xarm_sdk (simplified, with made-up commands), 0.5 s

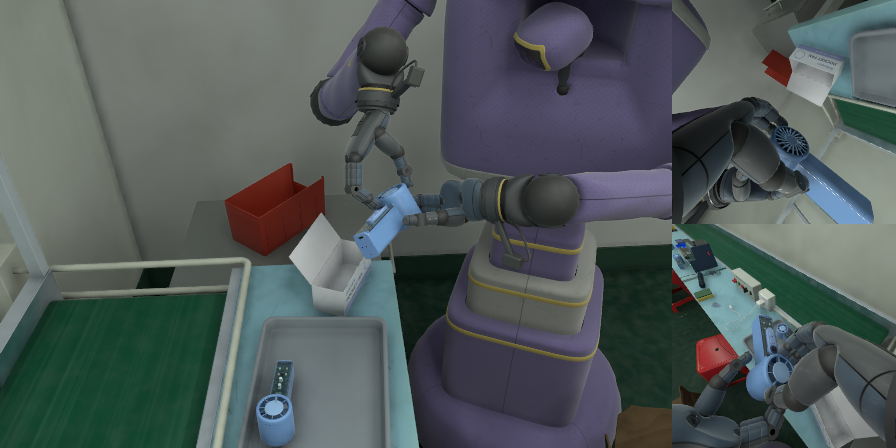R 468 -204 303, 13 55 -82, 74 -61 -29, 44, tips 17 12 105, 26 72 107, 7 72 107. L 475 -175 269, 48 -88 -3, 81 43 39, 67, tips 16 1 105, 26 -82 106, 7 -82 106. Camera 1163 26 761, -74 -34 -58, -39 92 -4
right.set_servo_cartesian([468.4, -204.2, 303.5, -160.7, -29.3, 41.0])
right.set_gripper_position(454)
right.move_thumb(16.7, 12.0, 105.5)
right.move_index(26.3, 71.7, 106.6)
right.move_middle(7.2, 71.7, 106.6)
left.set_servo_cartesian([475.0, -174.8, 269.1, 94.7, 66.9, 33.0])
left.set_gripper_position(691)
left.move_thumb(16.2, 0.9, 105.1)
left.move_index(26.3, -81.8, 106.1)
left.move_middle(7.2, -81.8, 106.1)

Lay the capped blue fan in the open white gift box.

right.set_servo_cartesian([462.9, -238.5, 307.8, -163.0, -26.7, 43.0])
right.set_gripper_position(302)
right.move_thumb(18.9, 39.9, 98.4)
right.move_index(26.3, 50.8, 101.7)
right.move_middle(7.2, 59.2, 104.6)
left.set_servo_cartesian([449.1, -106.2, 270.8, 94.7, 66.8, 33.0])
left.set_gripper_position(689)
left.move_thumb(16.2, 0.8, 105.1)
left.move_index(26.3, -80.9, 106.0)
left.move_middle(7.2, -81.7, 106.0)
